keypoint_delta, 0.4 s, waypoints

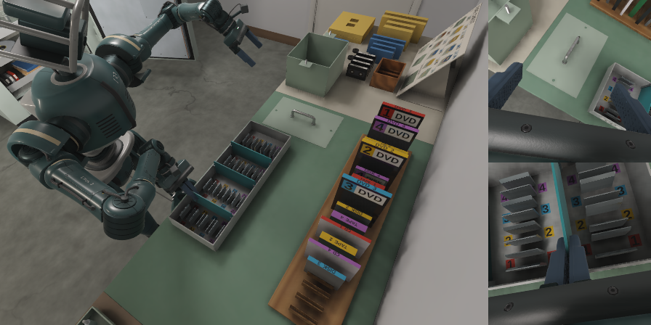R -223 831 501, 54 77 -35, -54 0 -84, 3. L 0 599 960, 68 71 -17, -24 0 -97, 110. Base. Camera 892, -6 79 61, 100 7 0

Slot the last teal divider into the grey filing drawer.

R500503500506499509495499492 L500500500500500500500500500 B500500500
